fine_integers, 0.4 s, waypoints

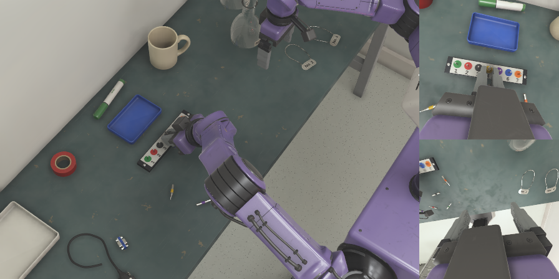R 525 -250 195, 0 0 -100, 0 -100 0, 94. L 644 25 31, 65 0 -76, 0 -100 0, 14. Camera 67 748 1546, 28 -44 -86, -82 -57 3
52545,-24972,19500,-31412,-7,5,9400,64393,2539,3056,-29498,-24,-10803,1381

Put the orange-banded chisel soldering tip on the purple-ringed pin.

52557,-24946,19509,-31413,-8,1,9400,61055,1103,7608,-28036,4648,-9568,1381
